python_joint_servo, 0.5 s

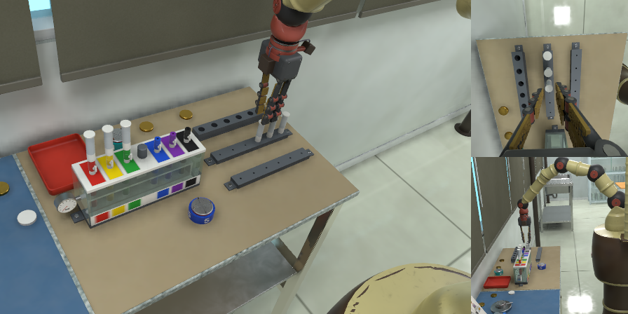R joints 8 38 26 72 0 44 -108, 700 -98 116, -1 1 -100, -99 -16 1, 28. Torso joints 262. Camera 1 447 782, 59 -41 -69, -43 -89 16
arm.servo_j([0.148, 0.660, 0.462, 1.253, 0.008, 0.771, -1.888])
arm.gripper.move(0.028)
torso.move(0.262)

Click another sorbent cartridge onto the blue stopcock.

arm.servo_j([0.149, 0.664, 0.465, 1.252, 0.000, 0.760, -1.883])
